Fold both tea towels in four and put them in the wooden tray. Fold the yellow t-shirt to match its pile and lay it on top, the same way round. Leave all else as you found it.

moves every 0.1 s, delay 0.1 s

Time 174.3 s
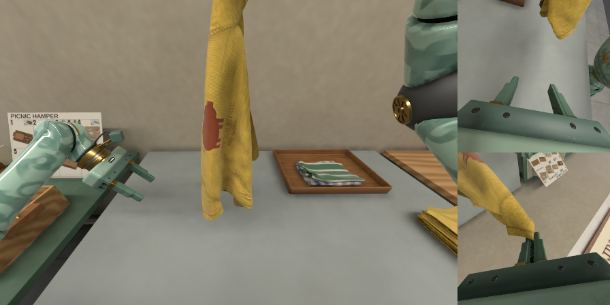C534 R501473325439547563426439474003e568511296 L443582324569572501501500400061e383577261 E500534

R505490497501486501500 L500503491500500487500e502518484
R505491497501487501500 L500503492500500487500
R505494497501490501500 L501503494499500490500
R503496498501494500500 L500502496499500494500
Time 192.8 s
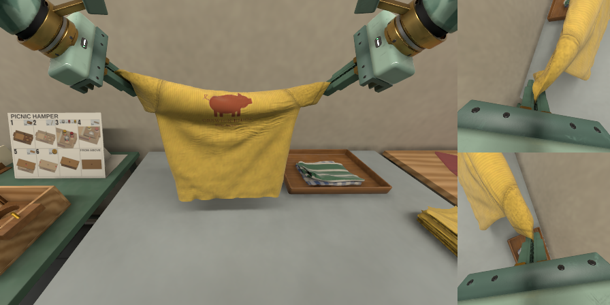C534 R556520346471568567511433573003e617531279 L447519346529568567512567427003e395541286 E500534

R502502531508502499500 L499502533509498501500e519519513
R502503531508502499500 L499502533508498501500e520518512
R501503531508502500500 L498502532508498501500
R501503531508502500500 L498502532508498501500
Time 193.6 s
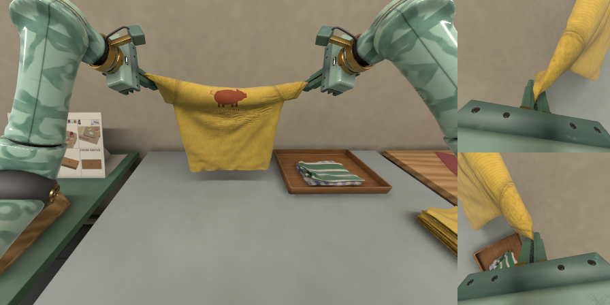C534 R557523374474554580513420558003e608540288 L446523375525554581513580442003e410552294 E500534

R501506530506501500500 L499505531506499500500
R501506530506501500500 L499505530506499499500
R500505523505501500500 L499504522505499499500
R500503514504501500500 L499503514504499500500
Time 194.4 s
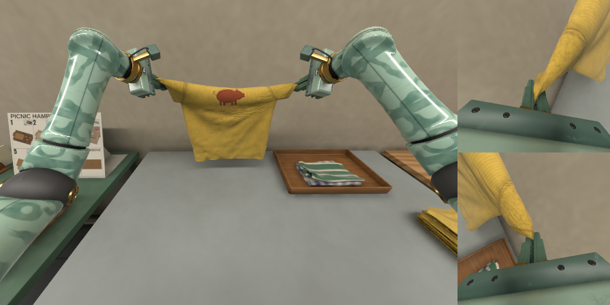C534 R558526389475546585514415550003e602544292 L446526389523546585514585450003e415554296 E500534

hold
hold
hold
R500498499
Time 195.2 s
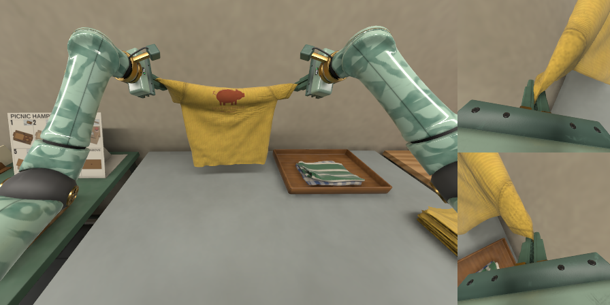C534 R558526388475546585514415550003e602544292 L446526389523546585515585450003e415554296 E500534

hold
R500507497 L500508497
R500517493499500500500 L500517493499500500500
R500526489497499500500 L500525489497501500500
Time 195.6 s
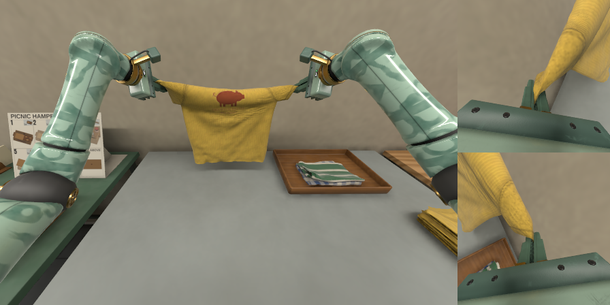C534 R558530387475547585514415551003e603546291 L446530388523547585515585449003e414557295 E500534

R500530486496499500500 L500530485496501500500
R500530482496499500500 L500530482495501500500
R500528479495499500500 L500528479494501500500e492520490
R500526475494499500500 L501527475494501500500
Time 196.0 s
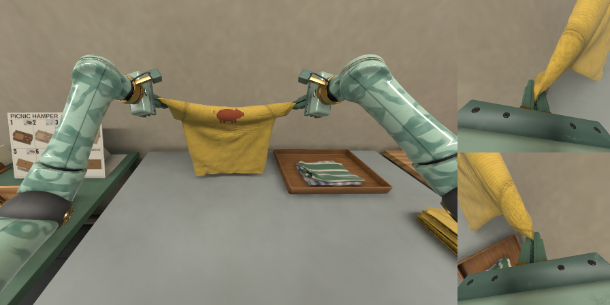C534 R558542381475551582513418556003e608551288 L445541382524552582514582444003e411564292 E500534

R500525473493500500500 L500526472494501501500
R500524471493499500500 L500525471493501500500
R500524470494499500500 L500525470493501500500
R500525471494499500500 L501525471493502500500
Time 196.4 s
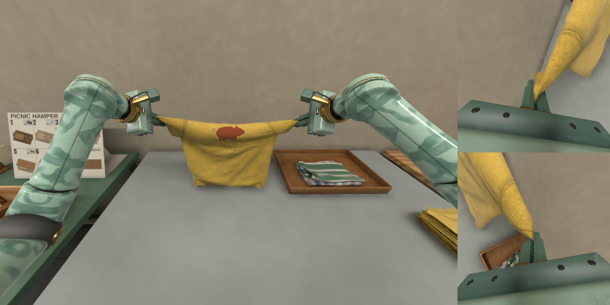C534 R558555368474560576512424564003e616556280 L446554368525560576513576436003e404574284 E500534

R499525473493499500500 L501525472493502500500
R499525473492499500500 L500526472492501501500
R500525473492499500500 L500526473492501501500e489509486
R500526473493499500500 L500526473492501500500e490510485
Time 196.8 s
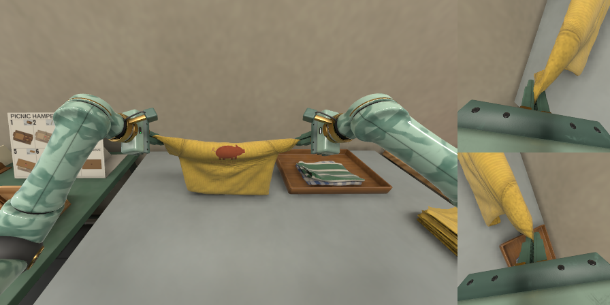C534 R558564357473566570511430571003e620558275 L446564358525566570512570430003e399577279 E500534

R500526473493499500500 L500526472492501500500
R500525473492499500500 L500525472493502500500
R500526473492499499500 L501526473493502500500
R500526473493499499500 L500526473492501500500
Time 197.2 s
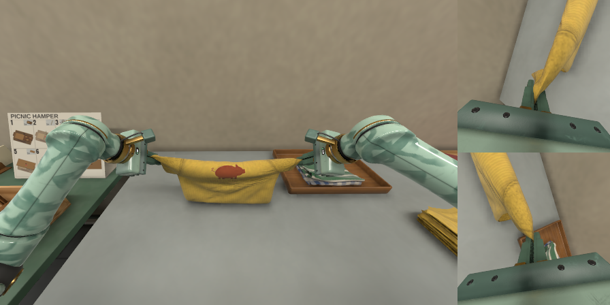C534 R558576345472574562510438578003e625560269 L446576346527573563511562423003e394581271 E500534

R500526473494499500500 L500526473493501500500
R500526474494499500500 L500526473494501500500e492509481
R500526474494499500500 L500526474494501500500e493510481
R501526475495499500500 L499525475495501501500e493508480
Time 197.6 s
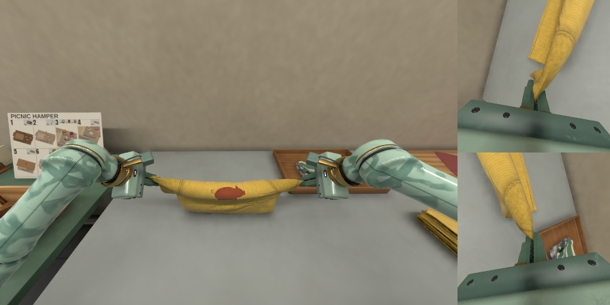C534 R558588334472579555508445583003e629561262 L446588334528579555510555417003e389585263 E500534

R500526474495499500500 L500526474495501501500
R500526474495499500500 L500526473495501500500
R500526474495499500500 L499526474495501500500
R500526474495499500500 L500526475495501500500
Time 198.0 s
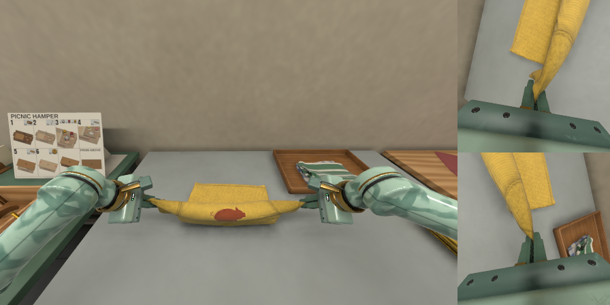C534 R558601321471583548507452588003e633562253 L446601322528583548508548413003e385589250 E500534

R501526474495499499500 L500525474495501500500e496507477
R501526473495499499500 L500525473495501500500
R500525473495500500500 L500525473496500500500
R500524473496500499500 L499524473496500501500
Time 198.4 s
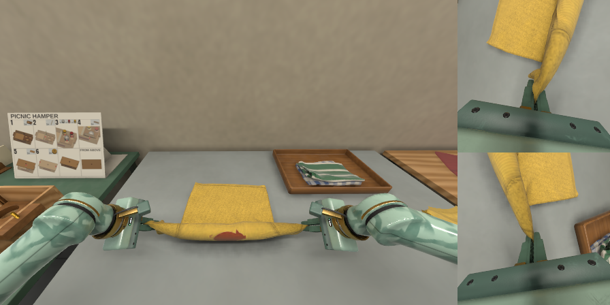C534 R558613310471586542506458591003e635563247 L446613310528586543507542410003e383591239 E500534

R501522473497500499500 L499522473496500502500
R501516479497500499500 L499516479e499502482
R501510486 L499510486498500501500e500502487
R500505492499500499500 L500505493
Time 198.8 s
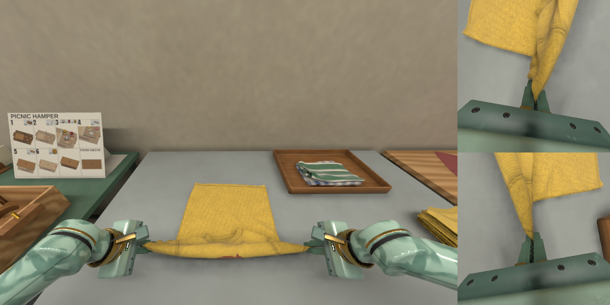C534 R558620301472588538505461592003e636563244 L446620302527588539507539408003e382592232 E500534

hold
R500500500
hold
hold
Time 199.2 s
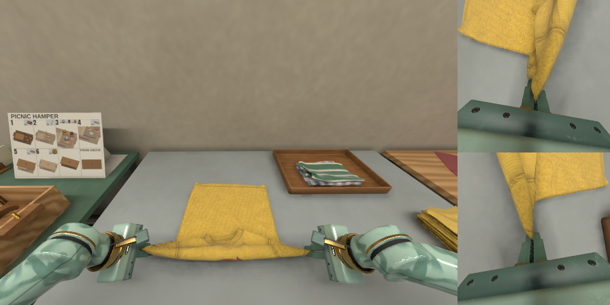C534 R558621300473588538505462592003e636563243 L446621301526588539507538408003e382592230 E500534

hold
R500500500
hold
hold
L500500499
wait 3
E500509
E500532
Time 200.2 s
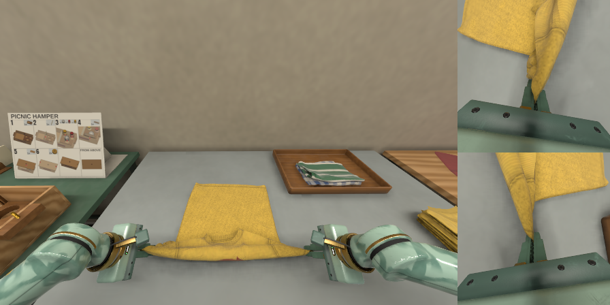C534 R558621300473588538505462592003e636563244 L446621301526588539507538408003e382592230 E500534

E500562
E500585
E500587
E500568
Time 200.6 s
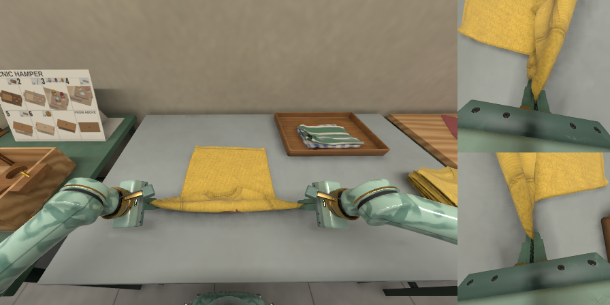C552 R559614304473588538505462592003e636557247 L446614305526588539506538408003e382586234 E500552

hold
hold
hold
hold
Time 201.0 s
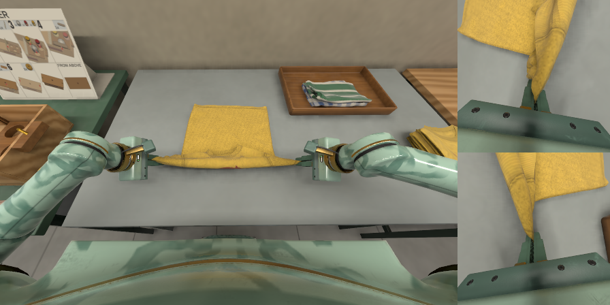C560 R559612306473588538505462592003e636554249 L446611307526588539506538408003e382583237 E500560

hold
hold
hold
R500500500500500500512 L500499500500500500512
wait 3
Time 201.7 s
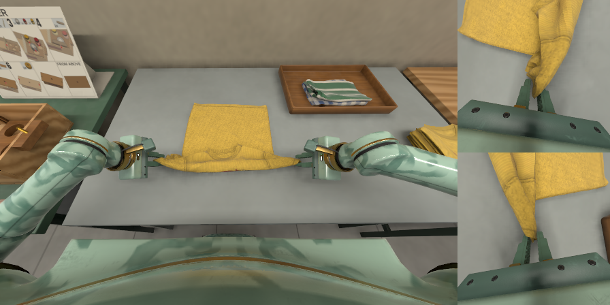C560 R559612306473588538505462592015e636554249 L446611307526588539506538408015e382583237 E500560

hold
hold
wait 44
R500499499500500500515 L500499499500500500515
hold
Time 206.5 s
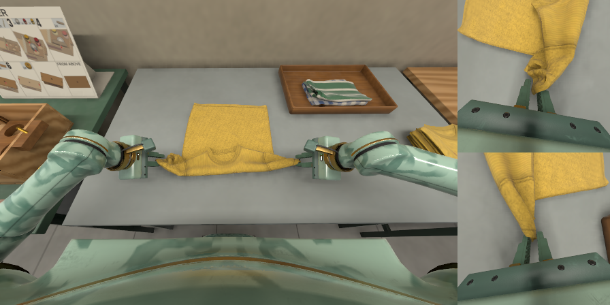C560 R559612306473588538505462592017e636554249 L446611307526588539506538408017e382583237 E500560

R500499500
hold
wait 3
R509493498497499501503 L491493499497501499503
R517485498493499501504 L484486498493502499505
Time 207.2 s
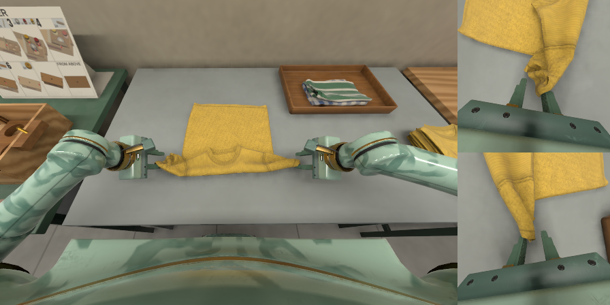C560 R559612306473588538505462592030e636554249 L446611307526588539506538408030e382583237 E500560

R515479499490499499500 L486480498490501501500
R508478500487499496505 L492478499487501504500
R502478502486499494500 L497478500486501506500
R497479503487499493500 L502480501487501508500
